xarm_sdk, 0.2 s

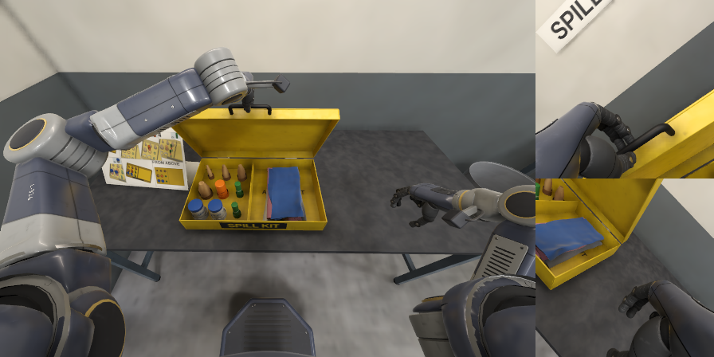R 364 -395 242, 0 0 -100, 97 25 0, 50, tips 15 15 124, 24 79 126, 7 80 125, -10 41 66, -21 39 59. L 612 57 432, 39 0 -92, -92 1 -39, 7, tips 15 -38 124, 23 -60 125, 6 -60 125, -10 -43 56, -22 -42 51. Base. Head 0 50. Camera 111 -2 699, 64 0 -77, 0 -100 0
right.set_servo_cartesian([363.8, -395.4, 242.2, -180.0, 0.0, 104.6])
right.set_gripper_position(440)
right.move_thumb(14.7, 14.7, 124.2)
right.move_index(23.6, 79.3, 125.6)
right.move_middle(6.8, 79.6, 125.5)
right.move_ring(-9.9, 40.6, 65.8)
right.move_little(-21.1, 39.5, 59.5)
left.set_servo_cartesian([611.5, 56.7, 432.3, -157.0, 0.0, -90.7])
left.set_gripper_position(58)
left.move_thumb(15.0, -38.4, 124.2)
left.move_index(23.5, -59.9, 124.9)
left.move_middle(5.7, -60.0, 125.0)
left.move_ring(-9.9, -42.8, 56.0)
left.move_little(-21.8, -41.8, 51.1)
base.move(0.0, 0.0, 0.0)
head.move(0.1, 50.0)

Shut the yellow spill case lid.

right.set_servo_cartesian([363.3, -395.1, 242.4, -180.0, 0.0, 104.6])
right.set_gripper_position(441)
right.move_thumb(14.7, 14.5, 124.2)
right.move_middle(6.8, 79.7, 125.4)
right.move_ring(-9.9, 40.6, 65.9)
right.move_little(-21.7, 39.5, 59.6)
left.set_servo_cartesian([626.8, 57.5, 432.7, -157.1, 0.0, -90.6])
left.set_gripper_position(0)
left.move_thumb(15.4, -60.1, 114.5)
left.move_index(22.1, -51.6, 122.1)
left.move_middle(5.6, -52.4, 121.7)
left.move_ring(-10.0, -43.0, 55.8)
left.move_little(-21.3, -41.5, 51.1)
base.move(-13.6, 0.0, 0.0)
